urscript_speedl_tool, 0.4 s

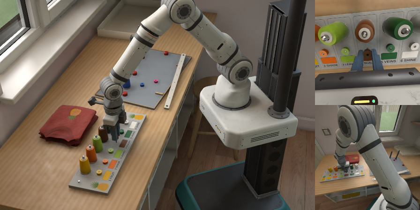R -187 1123 1314, -1 100 0, 27 0 96, 19. Base. Camera 1176, -1 60 80, 100 2 0

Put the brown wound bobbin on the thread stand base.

speedl(in_tool([0.001, -0.001, 0.040, 0.00, 0.00, 0.00]), a=5)
rq_move(218)
set_base([0.000, 0.000, 0.000])
